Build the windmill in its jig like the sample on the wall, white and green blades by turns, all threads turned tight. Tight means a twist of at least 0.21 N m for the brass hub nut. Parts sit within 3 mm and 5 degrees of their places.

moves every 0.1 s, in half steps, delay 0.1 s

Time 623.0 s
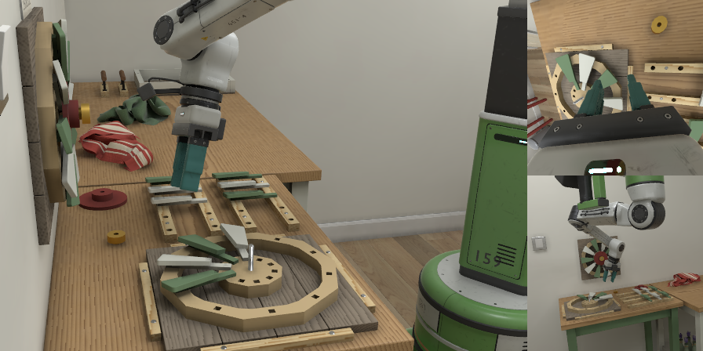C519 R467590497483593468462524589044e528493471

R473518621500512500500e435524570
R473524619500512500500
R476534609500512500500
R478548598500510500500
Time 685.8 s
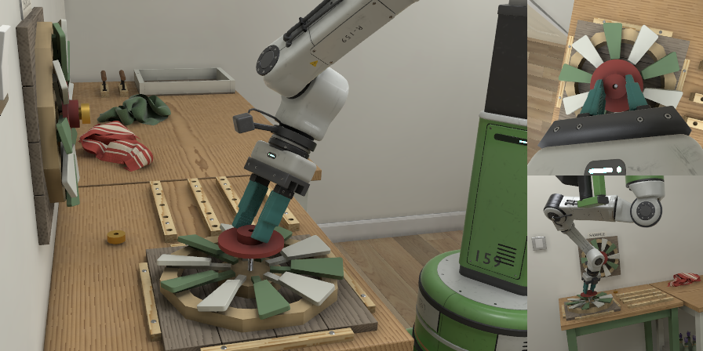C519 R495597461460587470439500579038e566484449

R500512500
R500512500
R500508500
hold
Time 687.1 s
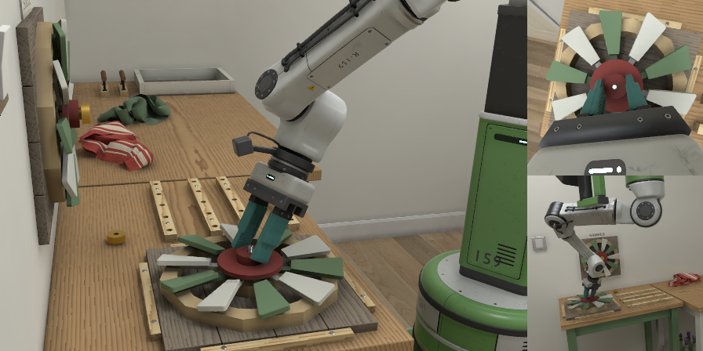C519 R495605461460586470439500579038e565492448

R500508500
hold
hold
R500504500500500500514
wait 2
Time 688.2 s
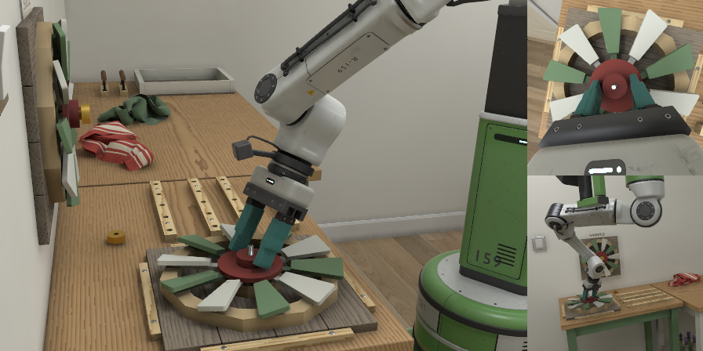C519 R495606461460586470439500579052e565493448

R496464501501496502500
R492450507505492503500
R480452515513478506500
R464468525523456513500
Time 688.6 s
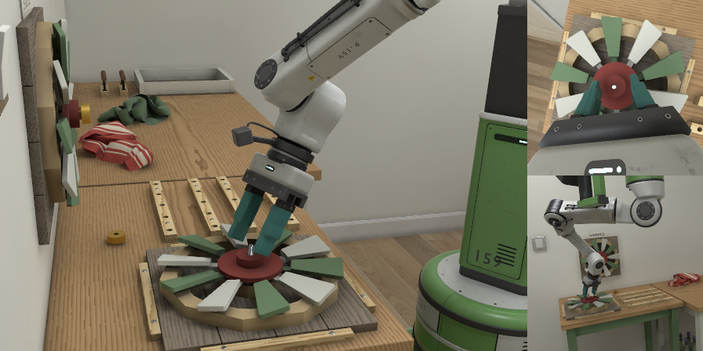C519 R494598462460587470436497576052e566487448

R446484535534440518496
R438492542539430521500
R433496546541424522500e477566506
R431500546541422522500
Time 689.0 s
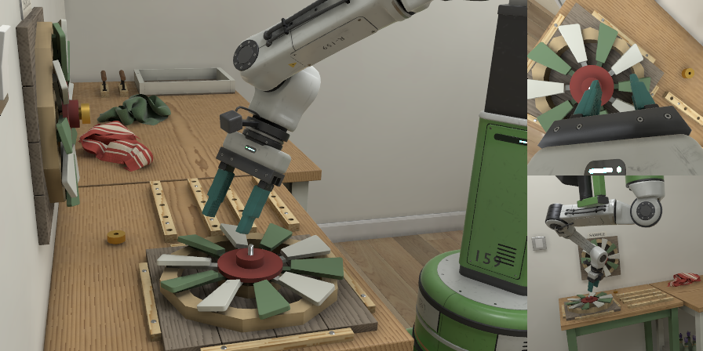C519 R483595470461589474411472536052e563499449

R431502546541422520500
R433506546542422518500
R433508546542422518500e462564525
R434510543540422518500
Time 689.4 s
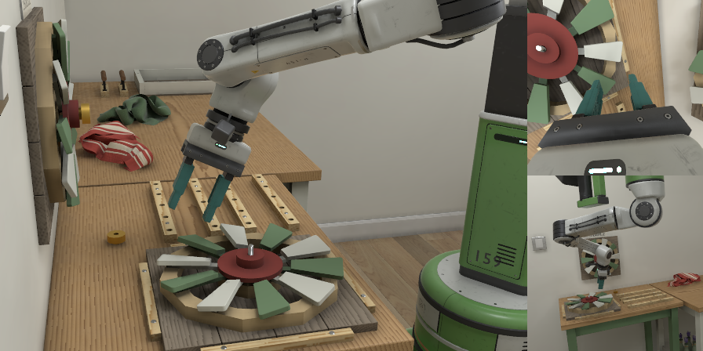C519 R470596478463590479411459479048e558511452

R433510546539422516500
R433514546541420514500
R433516546540420512500e449554549
R433520546539420510500e451544550
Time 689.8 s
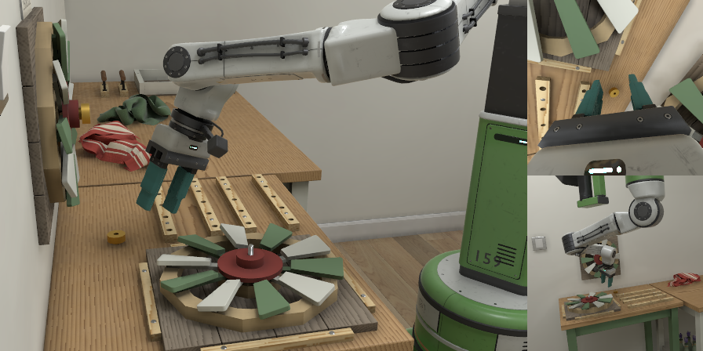C519 R455598488463592485446465424048e548525460

R434524543537422511500e451544555
R438528542535426509500e456542557
R448532534530438507500e463536553
R464536525521456506500e474528541
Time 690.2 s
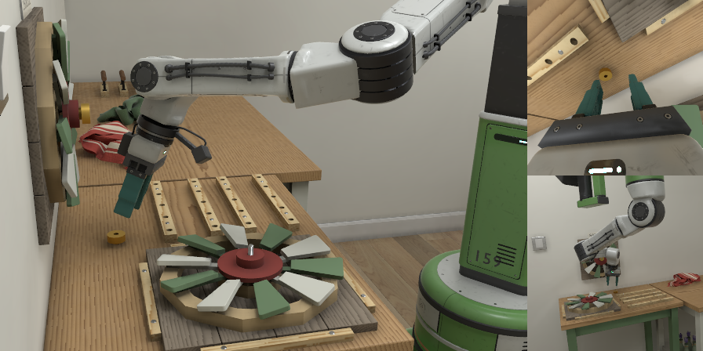C519 R440604499465593490506492400048e535536474

R479532513512474504500
R491518505
R498508501
R500502500500500500500
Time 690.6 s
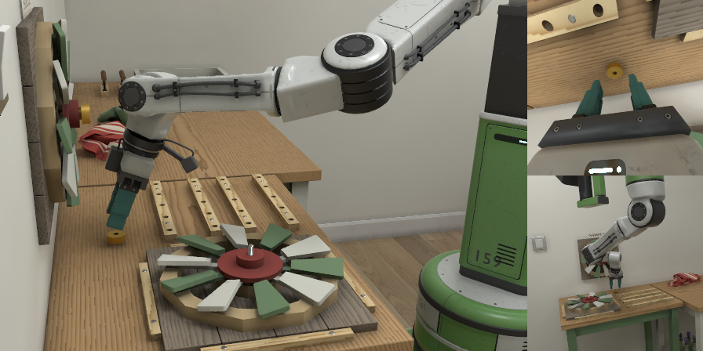C519 R436610501464593492522500403048e534539478

hold
hold
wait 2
R501508502
R503518501
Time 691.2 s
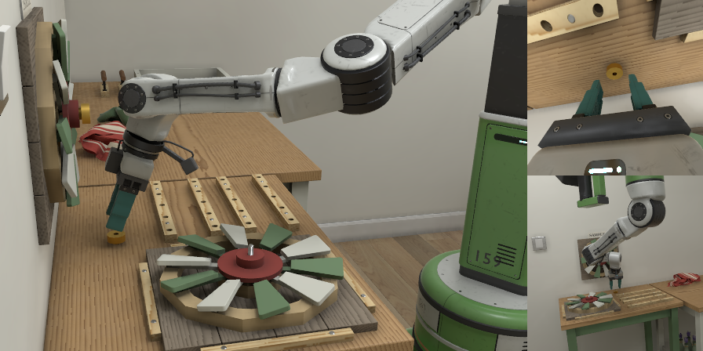C519 R436611501465593492522500403048e534539478

R503528501
R502532499500500500462
R502526499
R499516498
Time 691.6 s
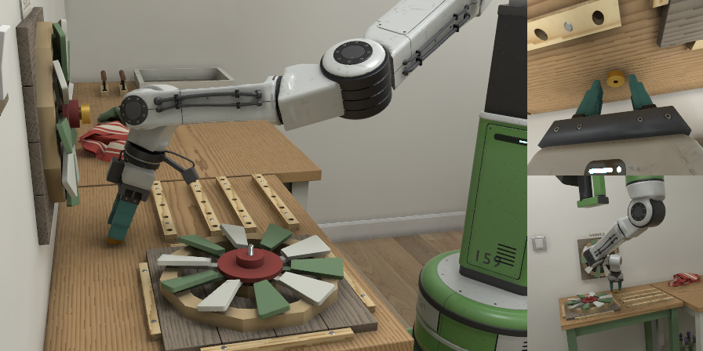C519 R437616501465593492522500403048e534542480

hold
hold
hold
hold
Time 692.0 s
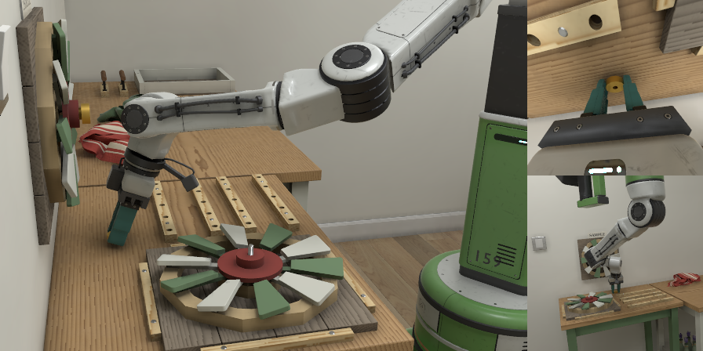C519 R437618501465593492522500403030e534543481

hold
R502484499
R506468498
R526450483500496500500
R549438469500490500500
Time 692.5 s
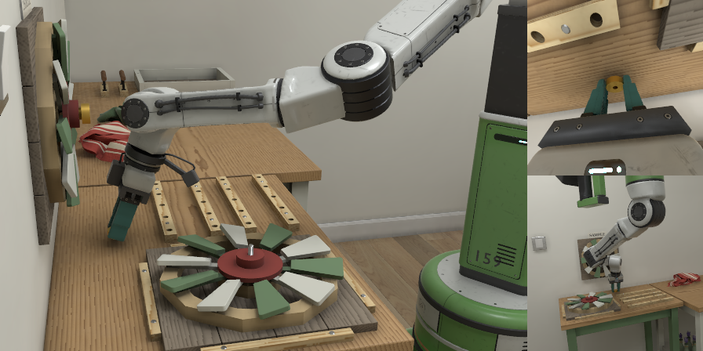C519 R438614500465593492523500403030e536541477

R578436449500484500500e570484432
R598446435500480500500e590486428
R610458427500476500500e602490432
R614466424499476498500e607494443
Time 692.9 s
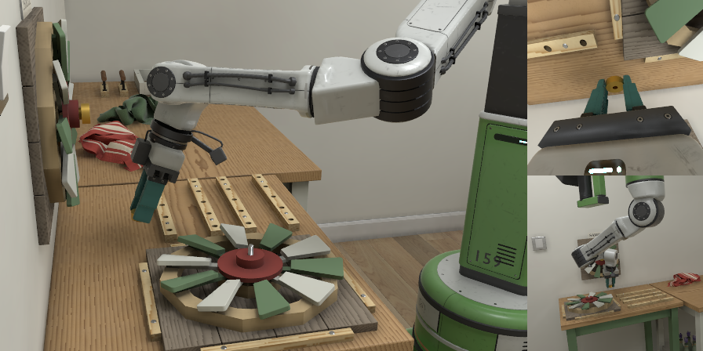C519 R452603491465593488533500405030e549539466

R615474423501476497500e611496452
R617480422501476497500e614498462
R614486426499476498500e613500472
R606492433500478500500e608500483
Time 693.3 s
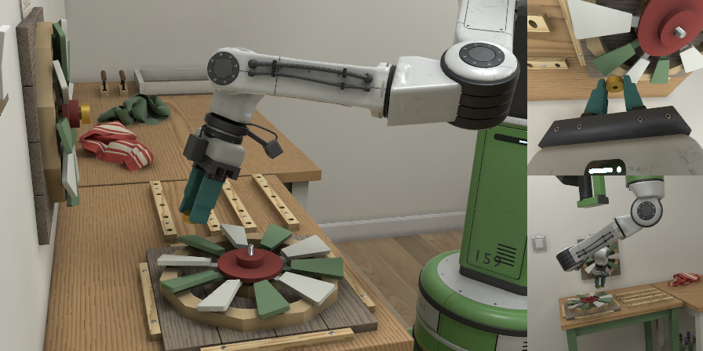C519 R479596472468593481550500414030e579538454

R585502446500482500500e588502491
R561508461499486498500e560502497
R533512478499492498500
R512510492
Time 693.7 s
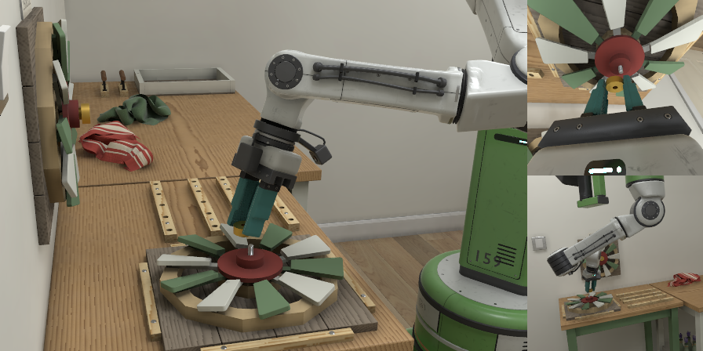C519 R495597462471593477561500420030e593539453

R502506499
hold
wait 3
R500502500
R502504499
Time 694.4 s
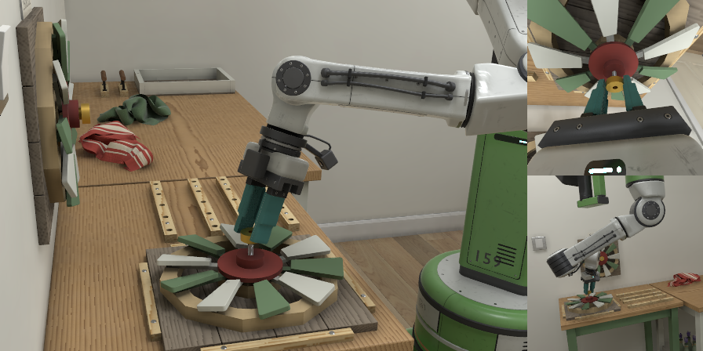C519 R496598462471593477561500421030e593539453

R502506499
R500508500
R500510500
R500510500
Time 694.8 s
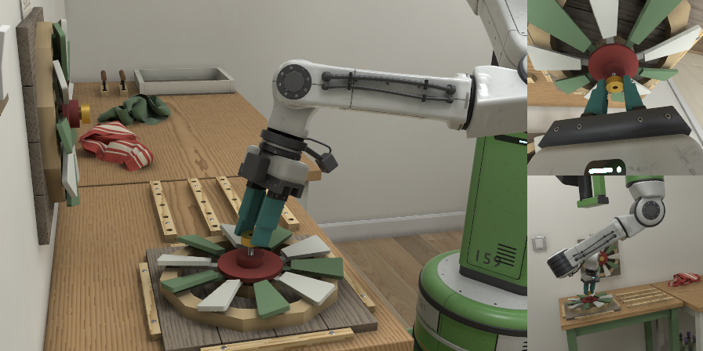C519 R496600462471593477561500421030e593540454

R500510500
R500508500
R500504500
hold
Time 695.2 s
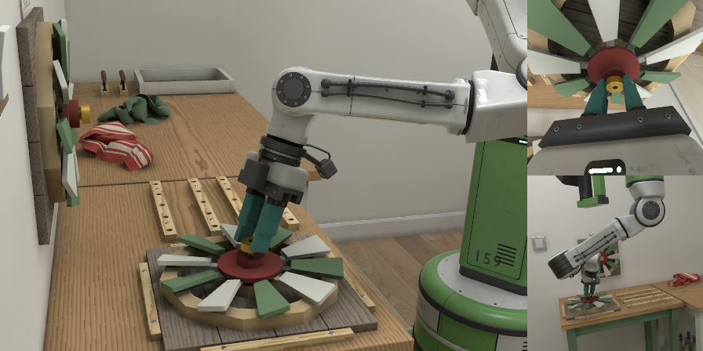C519 R496602462471593477561500421030e593541454

hold
R500502500500500500511
hold
hold
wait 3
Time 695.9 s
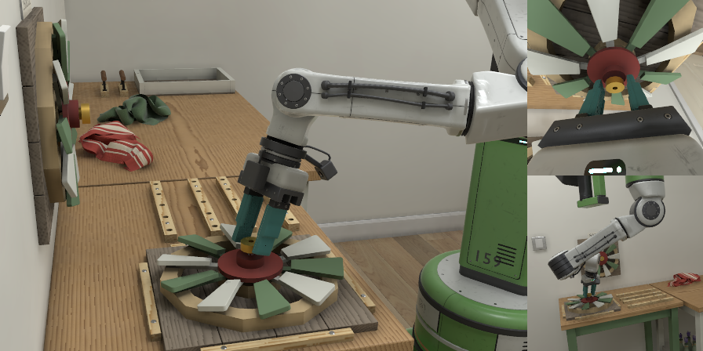C519 R496602461471593477561500421041e593541454

R500498500504490501500
R500498500513470502500
R501500502521452499500e487520511
R503500501528440495500
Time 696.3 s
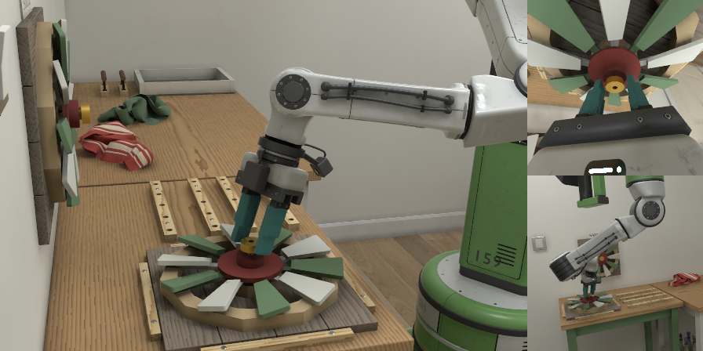C519 R496602461475595480575506435041e592544456

R501500502531432492500
R500500500532424487500e461520515
R501500502529416486500
R501500502523412486500
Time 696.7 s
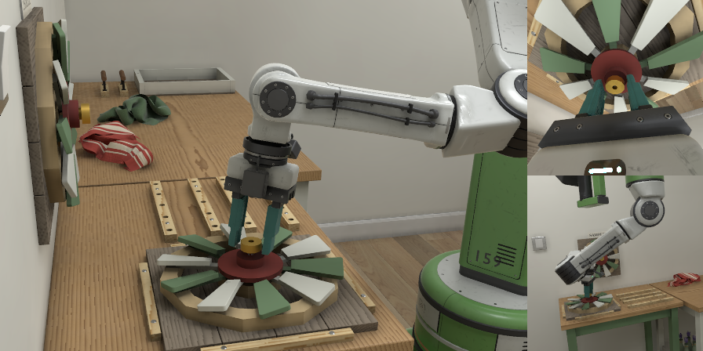C519 R496602462491599493599508487041e584549459

R501500502517410488500e467516515
R501500502512408492500
R500498500505410496500
R500500500501412497500e493522517
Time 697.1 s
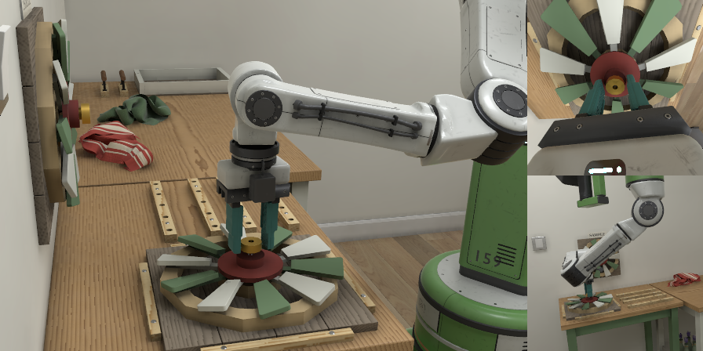C519 R496602462499600500586500552041e579553463

R500500500500418500500
R500500500500424500500
R501500502500432500460
R500498500500442500500e498514511
